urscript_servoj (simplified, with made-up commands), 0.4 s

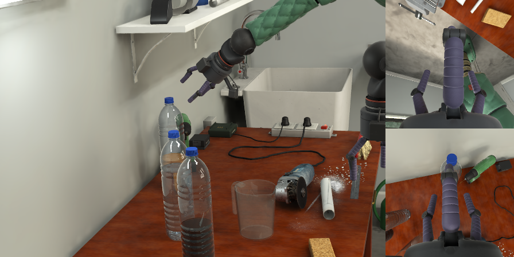R joints 53 21 24 63 -73 18 39, 442 -855 334, 29 -70 -65, -65 -64 41, 74. L joints -26 47 7 79 -21 58 38, 567 -60 295, 0 0 -100, 0 -100 0, 102. Torso joints 258. Camera 1608 705 795, -57 -77 -29, -79 61 -6
right: servoj([0.9295, 0.3641, 0.4170, 1.0909, -1.2688, 0.3172, 0.6760])
right: rq_move(70)
left: servoj([-0.4458, 0.8177, 0.1206, 1.3715, -0.3720, 1.0181, 0.6718])
left: rq_move(0)
set_torso([0.258])

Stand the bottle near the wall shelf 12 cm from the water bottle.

right: servoj([0.9494, 0.4641, 0.4360, 0.8951, -1.3571, 0.3038, 0.7873])
